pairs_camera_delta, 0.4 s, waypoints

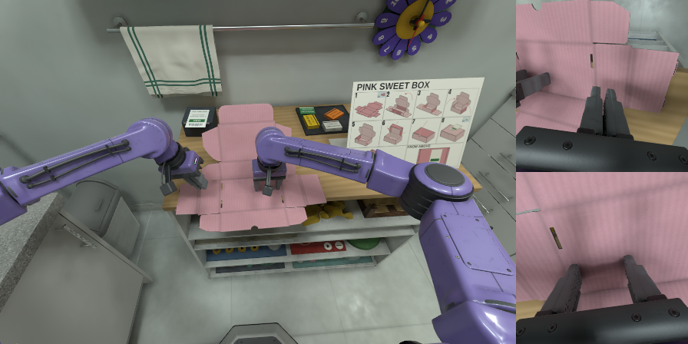R 30 44 719, -2 53 85, -100 7 -7, 60. L -165 34 634, 31 52 80, -95 11 30, 8. Base. Camera 1441, 0 -65 -76

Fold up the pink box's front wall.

R: position x=+3 y=+8 z=+10 rotation rx=-0.3 ry=+0.1 rz=-0.2 grip=+1 | L: position x=+59 y=+89 z=-38 rotation rx=+4.9 ry=-19.3 rz=+12.2 grip=+1 | base forward=+0 left=+0 turn_left=+0.0
